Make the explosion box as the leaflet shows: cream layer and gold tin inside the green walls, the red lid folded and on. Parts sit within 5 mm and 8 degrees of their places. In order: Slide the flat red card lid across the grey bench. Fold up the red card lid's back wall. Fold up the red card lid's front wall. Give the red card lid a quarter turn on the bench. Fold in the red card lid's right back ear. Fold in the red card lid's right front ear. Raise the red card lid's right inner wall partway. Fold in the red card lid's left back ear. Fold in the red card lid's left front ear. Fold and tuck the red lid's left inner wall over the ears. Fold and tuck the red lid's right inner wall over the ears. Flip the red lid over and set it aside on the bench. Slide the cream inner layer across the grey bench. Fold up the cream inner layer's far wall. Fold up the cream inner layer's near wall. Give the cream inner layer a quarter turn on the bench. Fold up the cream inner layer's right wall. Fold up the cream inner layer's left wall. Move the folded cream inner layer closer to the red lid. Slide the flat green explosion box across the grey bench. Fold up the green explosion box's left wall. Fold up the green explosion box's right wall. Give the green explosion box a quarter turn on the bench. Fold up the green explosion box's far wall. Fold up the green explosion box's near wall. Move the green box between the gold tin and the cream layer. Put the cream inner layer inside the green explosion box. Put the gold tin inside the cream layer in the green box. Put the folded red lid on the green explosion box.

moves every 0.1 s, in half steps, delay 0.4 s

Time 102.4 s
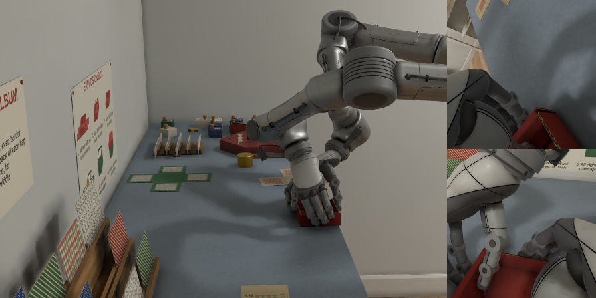C515 R551641634499583444400500501090t510497633i526603636m507604635r489605631e581545729 L551642618539592504498497600011t516464633i525437635m506436635r489436631e570553576

Rt497509501 L502498498500500500500t504466484
Rt497509501 Lt504466483
Rt497509501 Lt504466484
Rt497509501 Lt504466484
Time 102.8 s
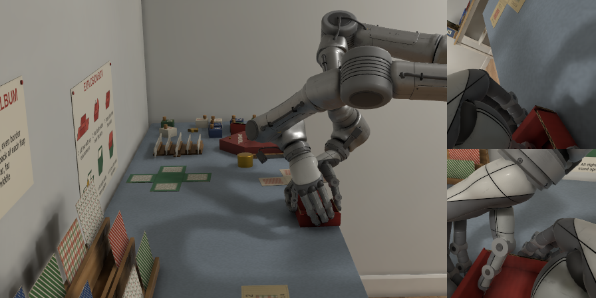C515 R551641634500583444400500501090t510497634i526603636m507605635r489606631e581545729 L551642619539592501498499600011t516463633i523437635m506436635r489436632e570554580

Rt497509501 Lt504466484
Rt497509500 L502498500500500500500t504466484
Rt497509500 Lt503466484m500511495
Rt497509501 Lt503466484
Rt497509501 Lt503466484
Rt497509501 Lt502478492i499513495m500507497r500504499
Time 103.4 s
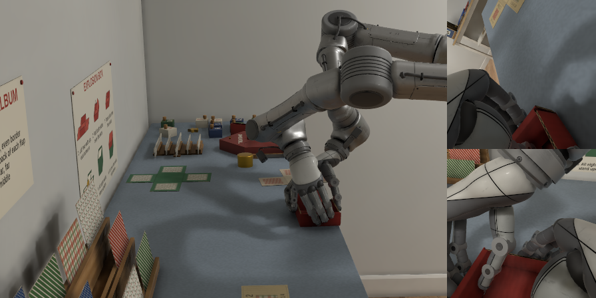C515 R551641634500583444400500501090t510497633i526603636m507605635r489606631e581545729 L551642619539592502499498600011t516463633i523436635m506436635r489436631e570554580

Rt497509501 Lt500496499i500502499m500501499r500501500
Rt497509501 Lt500501500i500499500m500499500r500499500
Rt497509501
Rt497509501 L502500500494498501500t500500499i500499500m500499500r500499499
Rt497509501 L503502505484498501500
Rt497509500 L504504509482500500500r500499500
Rt497509500 L504504507488500500500t500502501i501498501
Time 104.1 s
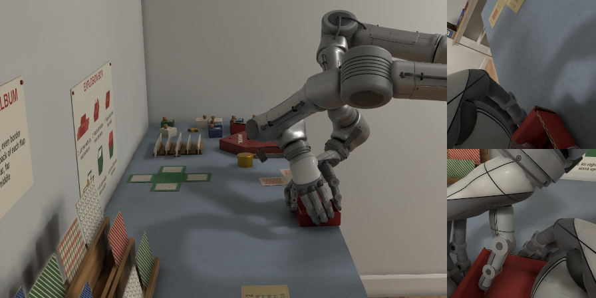C515 R551641634500583444400500501090t510497634i525603636m507605635r489606631e581545729 L551642619539592502499499600015t516465633i524435635m506435635r489435632e570554580

Rt497509500 Lt500495500i501504499m500504499r500503499
Rt497509501i500493501 L504500497t501481495i499512496m500508497r500505498
Rt497509501 L503498493504500499500t504467486i498519492m500512495r500507497
Rt497509501 L502496491516500499500t504464483i498520491m499512494r500507498
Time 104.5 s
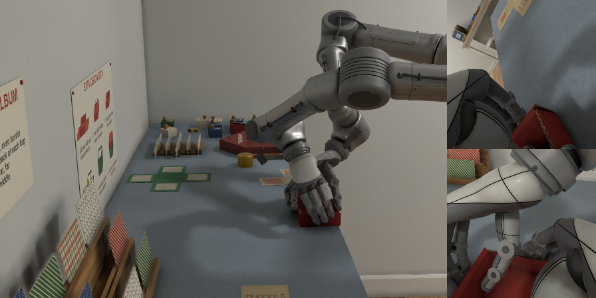C515 R551641634500583444400500501090t510497633i525602636m507605635r489606631e581545729 L551642620539592493498508600017t516466633i524433635m506433636r489432632e570556586

Rt497510501i499494501 L502496487529500500500t504464483i498520491m499513494
Rt497510501 L501496485539500502500t504465483i497520492m499512495
Rt497509501 L501496485537500501500t504465483
Rt497509501 L502498491522500500500t504465483
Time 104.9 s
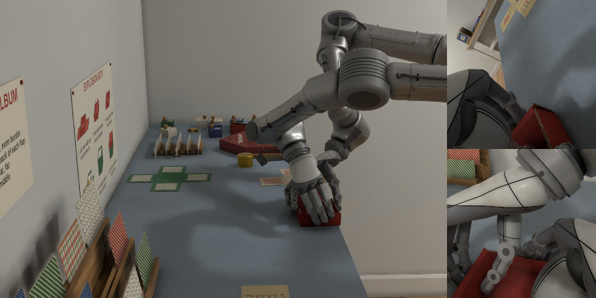C515 R551641634500583444400500501090t510497633i526602636m507604635r489606631e581545729 L551643619539592495498507600013t516464633i524435635m507434635r489433631e570555583

Rt497509501 L502498498500500500500t504464482m500509496
Rt497509501 L501500506475500499500t504464482
Rt497509501 L502500508463500499500t504464482
Rt497509501 Lt504464482r500503499
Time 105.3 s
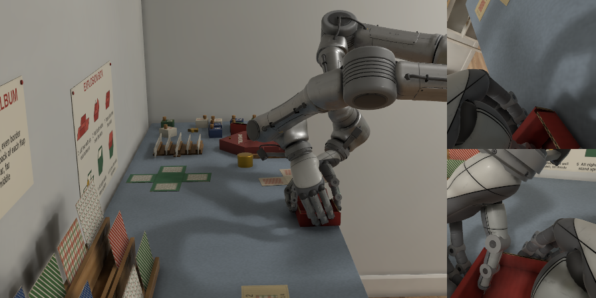C515 R551640634500583444400500501090t510497633i525603636m507604635r489606631e581545729 L551642618539591517498482598011t516464633i524437634m506437634r489438630e570553569

Rt497509501 L502500500490500500500t504465483m499511495
Rt497509501 Lt503466483
Rt497509501 L503500495498498500500t503466483
Rt497509501 Lt503466484r500506498
